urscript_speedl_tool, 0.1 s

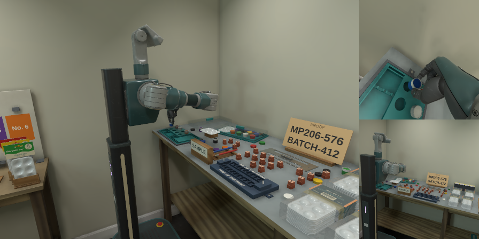R -76 422 1550, 1 100 0, -44 1 90, 12, tips 15 28 124, 15 66 126, 7 44 66, -10 42 59, -21 40 54. Base. Camera 488, -1 25 97, 100 4 0

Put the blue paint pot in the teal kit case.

speedl(in_tool([-0.004, -0.010, 0.060, 0.00, 0.00, 0.00]), a=5)
rq_move(255)
set_thumb([0.000, 0.000, 0.000])
set_index([0.000, 0.000, 0.000])
set_middle([0.000, 0.000, 0.000])
set_ring([0.000, 0.000, 0.000])
set_little([0.000, 0.000, 0.000])
set_base([0.000, 0.000, 0.00])
